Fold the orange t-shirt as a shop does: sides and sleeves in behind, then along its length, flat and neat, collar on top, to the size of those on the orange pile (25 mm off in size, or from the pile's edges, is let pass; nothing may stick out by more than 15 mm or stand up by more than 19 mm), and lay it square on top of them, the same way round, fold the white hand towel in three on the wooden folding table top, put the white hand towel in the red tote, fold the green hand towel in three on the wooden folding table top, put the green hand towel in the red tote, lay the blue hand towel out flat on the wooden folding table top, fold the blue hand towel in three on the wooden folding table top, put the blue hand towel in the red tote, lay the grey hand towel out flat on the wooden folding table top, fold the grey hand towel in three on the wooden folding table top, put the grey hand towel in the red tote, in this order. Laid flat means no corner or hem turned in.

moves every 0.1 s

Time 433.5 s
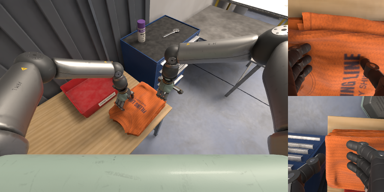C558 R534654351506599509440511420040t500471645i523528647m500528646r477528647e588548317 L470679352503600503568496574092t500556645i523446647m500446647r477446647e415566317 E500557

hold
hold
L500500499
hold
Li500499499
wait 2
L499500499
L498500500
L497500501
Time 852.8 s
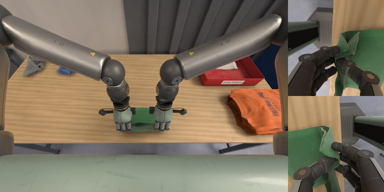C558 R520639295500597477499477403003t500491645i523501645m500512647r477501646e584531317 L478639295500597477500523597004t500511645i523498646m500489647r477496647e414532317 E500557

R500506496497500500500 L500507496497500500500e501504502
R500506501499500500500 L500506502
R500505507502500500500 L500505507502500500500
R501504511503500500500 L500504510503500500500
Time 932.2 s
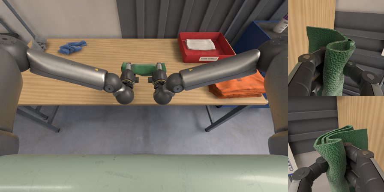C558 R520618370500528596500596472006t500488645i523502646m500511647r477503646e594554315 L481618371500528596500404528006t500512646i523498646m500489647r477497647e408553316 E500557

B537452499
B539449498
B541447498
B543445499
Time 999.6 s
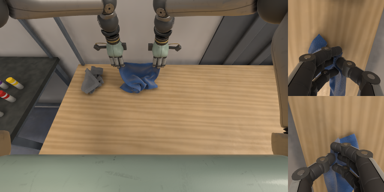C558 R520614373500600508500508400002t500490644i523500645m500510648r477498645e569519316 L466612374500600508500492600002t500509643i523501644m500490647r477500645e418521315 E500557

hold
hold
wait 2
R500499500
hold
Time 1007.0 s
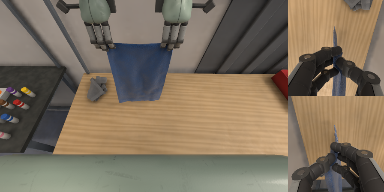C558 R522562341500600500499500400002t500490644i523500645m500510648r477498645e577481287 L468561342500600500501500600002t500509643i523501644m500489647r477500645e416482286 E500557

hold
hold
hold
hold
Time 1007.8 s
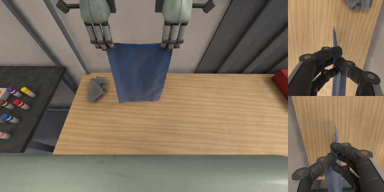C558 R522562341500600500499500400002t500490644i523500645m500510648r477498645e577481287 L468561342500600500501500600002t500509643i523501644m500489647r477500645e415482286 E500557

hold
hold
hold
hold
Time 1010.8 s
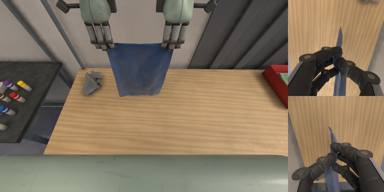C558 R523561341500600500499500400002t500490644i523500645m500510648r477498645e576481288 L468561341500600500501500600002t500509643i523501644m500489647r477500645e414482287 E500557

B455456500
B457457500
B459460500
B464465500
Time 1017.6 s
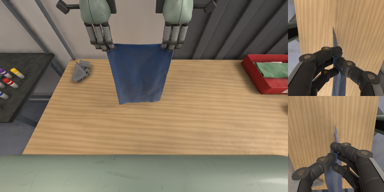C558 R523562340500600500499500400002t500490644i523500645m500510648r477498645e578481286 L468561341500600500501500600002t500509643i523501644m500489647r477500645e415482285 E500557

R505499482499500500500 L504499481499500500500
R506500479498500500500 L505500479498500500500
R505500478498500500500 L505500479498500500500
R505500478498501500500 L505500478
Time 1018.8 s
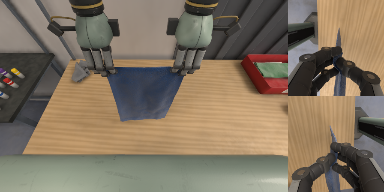C558 R528563312500599490499490401002t500490644i523500645m500510648r477498645e593482279 L473563312500599490501510599002t500509643i523501644m500489647r477500645e407483281 E500557

R500501476495500500500 L499501476496500500500
R500501476496500500500 L499501476496500500500
R500501476496500500500 L500501476495500500500
R500500476496500500500 L500501476495500500500
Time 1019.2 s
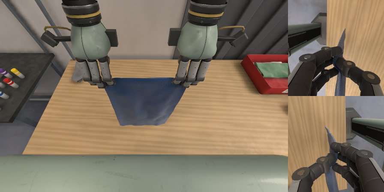C558 R528563301500599484499484401002t500490644i523500645m500510648r477498645e596483278 L472563302500599483501517599002t500509643i523501644m500489647r477500645e404484280 E500557

R500500476495500500500e506502498 L500501476496500500500e494502497
R500501476495500500500e506502498 L500501476496500500500
R500501476496500500500 L499501476496500500500
R500501476496500500500 L499501475495500500500
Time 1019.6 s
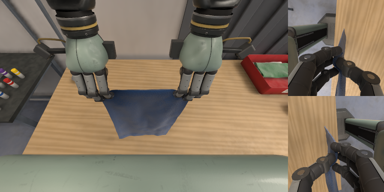C558 R528564291500597478498478403002t500490644i523500645m500510648r477498645e599484277 L472564292499597478501522597002t500509643i523501644m500489647r477500645e400485279 E500557

R499502476495500500500 L500501476495500500500
R499503476495500500500 L500502477495500500500
R500503476494500500500 L500503477494500500500
R500503477494500501500 L500504477494500500500
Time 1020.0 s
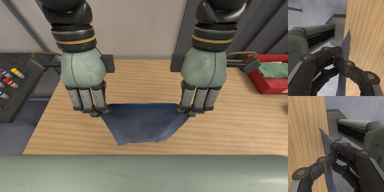C558 R527565281500595470498470405002t500490644i523500645m500510648r477498645e603487278 L472565282499595470501530595002t500509643i523501644m500489647r477500645e397488281 E500557

R500505479495500501500 L500505479495500500500
R500506481496500500500e505506503 L500506481496500500500
R500507485 L499507484
R500507488 L499507487
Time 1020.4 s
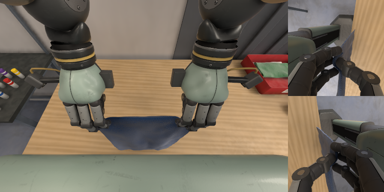C558 R527568274500594466499466406002t500490644i523500645m500510648r477498645e605491280 L472568275499594466501534594002t500509643i523501644m500489647r477500645e395492283 E500557

R500504492 L500504493
L500501497
R500500499
hold
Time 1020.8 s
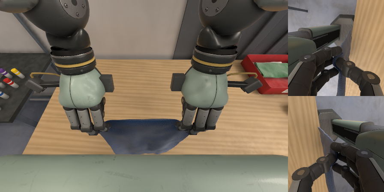C558 R527569273500594466499466406002t500490644i523500645m500510648r477498645e606491280 L472569274499594466501534594002t500509643i523501644m500489647r477500645e394493283 E500557

hold
hold
L500500499
Le500498498
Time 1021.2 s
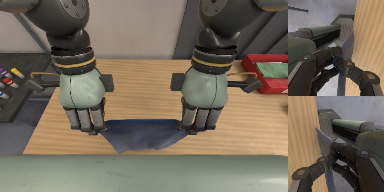C558 R527569273500594466499466406002t500490644i523500645m500510648r477498645e606491280 L472569274499594466501534594002t500509643i523501644m500489647r477500645e394493283 E500557

L500500499
hold
hold
hold
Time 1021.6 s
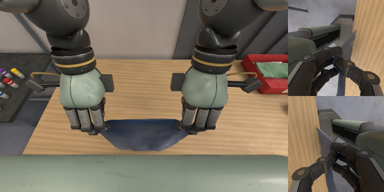C558 R527569273500594466499466406002t500490644i523500645m500510648r477498645e606491280 L472569274499594466501534594002t500509643i523501644m500489647r477500645e394492282 E500557

R500505503 L500504502
R501510507501500500500 L501509506501500500500
R501512511503500500500 L501512511503500499500
R501512514504500500500 L501513514504500499500
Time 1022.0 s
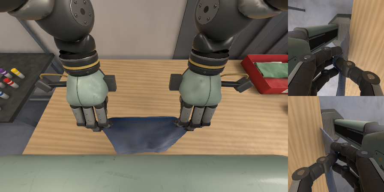C558 R528573277500595468499468405002t500490644i523500645m500510648r477498645e605492282 L472574278500595468501532595002t500509643i523501644m500489647r477500645e395493284 E500557

R500513516505500500500 L500513515505500500500
R500513517505500500500 L500512517505500500500
R500513517505500500500 L500513518505500500500
R500514518505500500500e493499505 L500514517505500500500e507500505
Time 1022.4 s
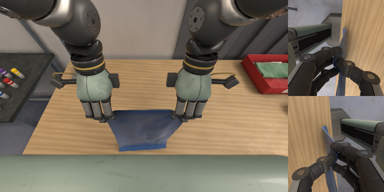C558 R528579284500596474499474404002t500490644i523500645m500510648r477498645e602493285 L472579285500597474501526597002t500509643i523501644m500489647r477500645e397494287 E500557

R500515517505500500500 L500515517505500500500
R500515516505500500500 L501515516505500500500
R500516516505500500500 L501516516505500500500
R500517516505500500500 L500517516505500500500
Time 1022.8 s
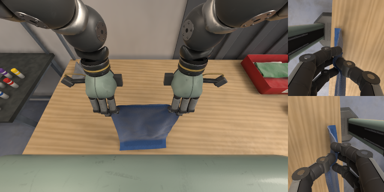C558 R528587293500598481499481402002t500490644i523500645m500510648r477498645e600493288 L473587294500598481502519598002t500509643i523501644m500489647r477500645e400495290 E500557

R500517516505500500500 L500517515505500500500
R500517515505500500500 L500516515504500500500
R501517515505500500500 L500516515504500499500
R501516515505500500500 L500517515505500499500
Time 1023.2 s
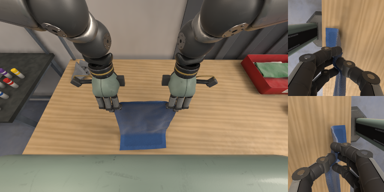C558 R528595301500599488499488401002t500490644i523500645m500510648r477498645e597496292 L473594301500599487502513599002t500509643i523501644m500489647r477500645e402498295 E500557

R500516515504500500500 L501517515505500500500e507504508
R500517516504500500500 L500517516505500500500
R500517516505500500500e493505509 L501516516505500500500
R500517516505500500500e494505508 L501516515505500500500
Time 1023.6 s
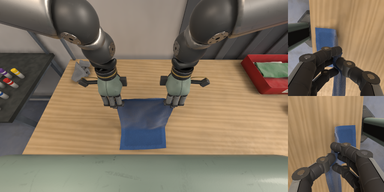C558 R528602308500600494499494400002t500490644i523500645m500510648r477498645e595499296 L473602309500600494502506600002t500509643i523501644m500489647r477500645e405500298 E500557

R500517515505500500500 L500517515505500500500
R500516515505500500500 L500517515504500500500
R500516516505500500500 L500516516504500500500
R500517516504500500500 L500516516505500499500
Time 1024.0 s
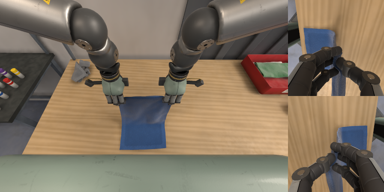C558 R528609315500600500499500400002t500490644i523500645m500510648r477498645e593503300 L473609315500600499502501600002t500509643i523501644m500489647r477500645e407504302 E500557

R500517515504500500500 L501516516505500499500
R500516516504500500500 L500517515504500500500
R500516516504500500500 L500517515504500500500
R501516516504501500500 L500516516504500500500
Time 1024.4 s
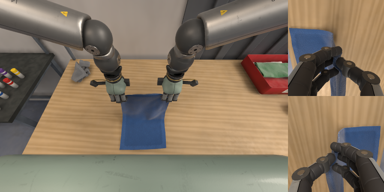C558 R528617323500600505499505400002t500490644i523500645m500510648r477498645e590507304 L473618324500600506502494600002t500509643i523501644m500489647r477500645e409509306 E500557

R501516515504500500500e495509508 L501516516503500500500e507508508
R500516516504500500500e494509508 L501516516503500500500
R500516516504500500500e495511508 L500516516504499500500
R500516516503500500500e496512508 L500516516504500500500
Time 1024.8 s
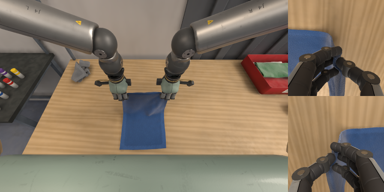C558 R528624330500599510499510401002t500490644i523500645m500510648r477498645e588512308 L473624331500600510501490600002t500509643i523501644m500489647r477500645e412513309 E500557

R500516517503500500500e495512508 L501516516504500500500
R500516516504500500500e495512508 L500516516503500500500
R500516516504500500500 L500516516503500500500
R500517516504500500500e499519508 L500516516504500499500
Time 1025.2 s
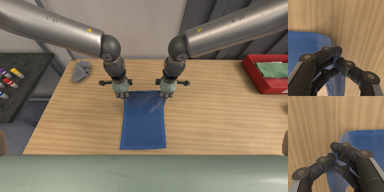C558 R528633339501599515499515401002t500490644i523500645m500510648r477498645e586517311 L473633339500599515502485599002t500509643i523501644m500489647r477500645e414518312 E500557

R500516516504500501500e503524508 L500516516504500499500e500520507
R501516516503500500500e501521507 L501516516504500500500e499524508
R501516517503500500500 L501516516504500500500e501522507
R500516516504500500500e499520506 L500517516503500500500e504517506
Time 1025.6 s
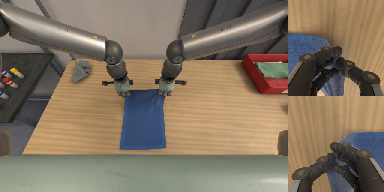C558 R528639346500598519499519402002t500490644i523500645m500510648r477498645e586525314 L474639346500598519502481598002t500509643i523501644m500489647r477500645e414526315 E500557

R500516516504500500500e501524506 L500516517503500500500
R501516516504500500500e499521505 L501516516504500500500e503519506
R501516516504500500500 L501516516504500500500e500524505
R500516516504500500500 L499516516504500500500e500522504
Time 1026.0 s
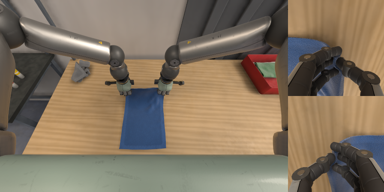C558 R529648354501597525499525403002t500490644i523499644m500510648r477498645e585534316 L474648355500597525502475597002t500509643i523501644m500489647r477500645e416534317 E500557

R499517516503500500500 L499516517504500499500e504518504
R499516517503500500500 L500516517504500499500
R500515517504500500500 L501516516503500500500
R501515517e497520503 L501514517503500500500
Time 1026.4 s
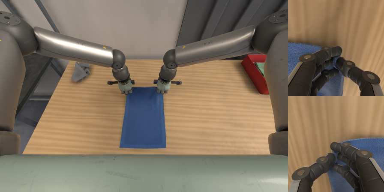C558 R529654361501596528499528404002t500490644i523499644m500510647r477498645e583539318 L474654362501596529502471596002t500509643i523501644m500489647r477500645e418541319 E500557

R500513517503500501500e500522502 L501513517503500500500
R501512516e497519503 L500512516
R500510514502500500500 L500511513502500500500e504516502
R500508511502500500500 L500508511e499519501
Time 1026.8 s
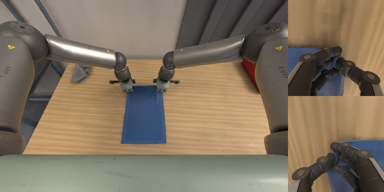C558 R529660368500595531499531405002t500490644i523499644m500510647r477498645e581547319 L474660369501595531502469595002t500509643i523501644m500489647r477500645e420546320 E500557

R500504506 L499505506
hold
L501498499
hold
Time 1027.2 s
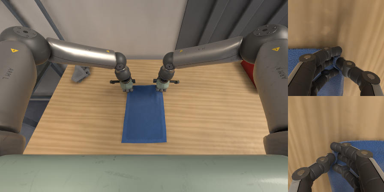C558 R529662370500595532499532405002t500490644i523499644m500510647r477498645e581548319 L474662371501595532502468595002t500509643i523501644m500489647r477500645e420549320 E500557

R500499499
hold
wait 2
R500501500 L500501500
R500503501498500500500 L500503501499499500500
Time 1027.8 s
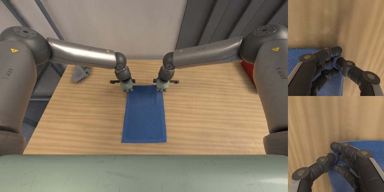C558 R529662370500595532499532405002t500490644i523499644m500510647r477498645e581548319 L474662371501595532502468595002t500509643i523501644m500489647r477500645e420550320 E500557

R500506503496500500500 L499505503497499500500
R500507504495500500500 L499507504495500500500
R500506503493500500500 L500507503492500500500
R500505501491500500500 L500504501491500500500
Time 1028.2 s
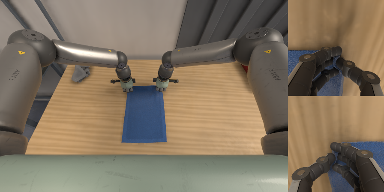C558 R529665372500597526499526403002t500490644i523499644m500510647r477498645e578551320 L474665372500597526501474597002t500509643i523501644m500489647r477500645e423552320 E500557

R500504500490500500500 L500503500491500500500
R500503499490500500500 L499504500490500500500
R500503500490500500500 L499503500490500500500
R500503500491500500500 L500502500490500500500
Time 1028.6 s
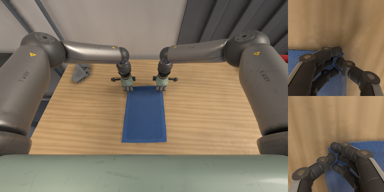C558 R529667372500600509499509400002t500490644i523499644m500510648r477498645e572553321 L474667373501600510501490600002t500509643i523501644m500489647r477500645e429554321 E500557

R500502499492500500500 L500502500492500501500
R501500499494500500500 L500501499494500501500
R500499499 L500500498497500500500
hold
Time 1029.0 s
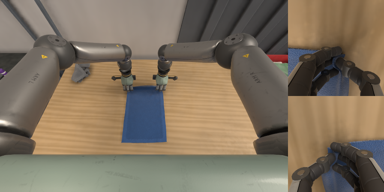C558 R529668372500600500499500400002t500490644i523499644m500510648r477498645e567555321 L474668373500600500501500600002t500508643i523501644m500489647r477500645e434556322 E500557

hold
hold
hold
R500500499
L500500499
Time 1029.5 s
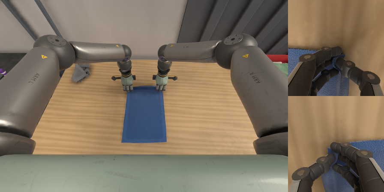C558 R529668372500600500499500400002t500490644i523499644m500510648r477498645e567555321 L474668373500600500501500600002t500508643i523501644m500489647r477500645e434556322 E500557

R500500499
R500501499
hold
L499500499
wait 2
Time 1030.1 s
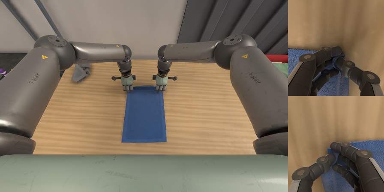C558 R529668372500600500499500400002t500490644i523499644m500510648r477498645e567556321 L474668373500600500501500600002t500508643i523501644m500489647r477500645e434556322 E500557

L500500499
hold
Rt500508497 Lt500495498i500499500
R501499500t500501499i500507501m500497498r500507501 L500500500t500501500i500492502m500501499r500493501
R501499501t500488501i500521503m500511500r500516502 L500500501t500514502i500479503m500489500r500480502
R500499502t500479501i500526502m500515499r500529502 L500500502t500522502i500474502m500483499r500475502
